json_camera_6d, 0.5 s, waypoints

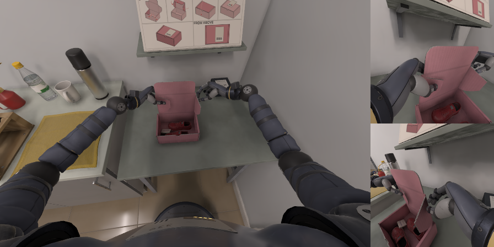R 70 -128 688, -77 47 42, -36 -87 33, 8, tips 15 35 124, 23 57 125, 7 59 125, -10 40 65, -21 40 58. L -105 -117 687, 76 27 59, -3 92 -39, 5, tips 13 -33 124, 23 -55 122, 8 -50 125, -10 -43 56, -22 -42 51. Base. Head -3 54. Camera 671, 0 -59 -81
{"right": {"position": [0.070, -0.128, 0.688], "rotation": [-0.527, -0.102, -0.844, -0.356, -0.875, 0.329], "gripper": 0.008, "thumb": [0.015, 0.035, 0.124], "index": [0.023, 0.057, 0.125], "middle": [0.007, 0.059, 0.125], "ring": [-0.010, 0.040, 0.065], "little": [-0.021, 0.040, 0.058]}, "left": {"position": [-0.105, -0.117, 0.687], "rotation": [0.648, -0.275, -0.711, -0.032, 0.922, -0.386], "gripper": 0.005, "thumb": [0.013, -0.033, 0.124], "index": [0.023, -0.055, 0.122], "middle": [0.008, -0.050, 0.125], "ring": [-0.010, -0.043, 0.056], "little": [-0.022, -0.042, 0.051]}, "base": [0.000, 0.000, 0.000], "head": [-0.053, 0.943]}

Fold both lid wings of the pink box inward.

{"right": {"position": [0.080, -0.129, 0.687], "rotation": [-0.550, -0.100, -0.829, -0.336, -0.883, 0.329], "gripper": 0.018, "thumb": [0.015, 0.030, 0.124], "index": [0.024, 0.065, 0.125], "middle": [0.007, 0.064, 0.125], "ring": [-0.010, 0.040, 0.066], "little": [-0.022, 0.040, 0.059]}, "left": {"position": [-0.104, -0.117, 0.687], "rotation": [0.644, -0.276, -0.713, -0.030, 0.923, -0.385], "gripper": 0.000, "thumb": [0.015, -0.048, 0.119], "index": [0.022, -0.053, 0.122], "middle": [0.005, -0.039, 0.119], "ring": [-0.010, -0.043, 0.055], "little": [-0.022, -0.042, 0.051]}, "base": [0.000, 0.000, 0.000], "head": [-0.054, 0.943]}
